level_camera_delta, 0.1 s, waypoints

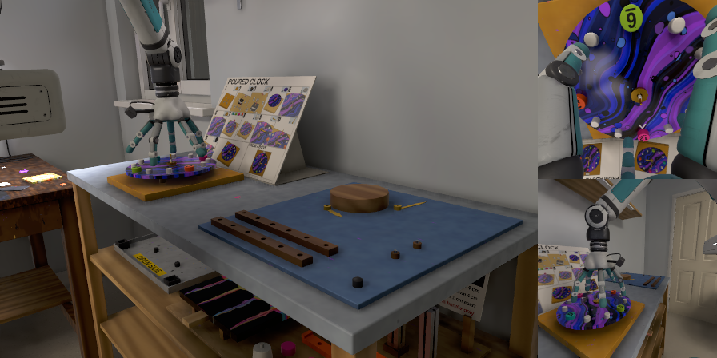R -262 214 1169, 0 100 -1, 41 1 91, 154, tips 0 -83 148, 113 -37 129, 51 71 147, -48 70 148, -110 -35 132. Base. Camera 295, -1 24 97, 100 4 0

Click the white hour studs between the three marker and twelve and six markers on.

R489495501501462500503t500496498i500500500m500500500r498500498l498499498 B501500500
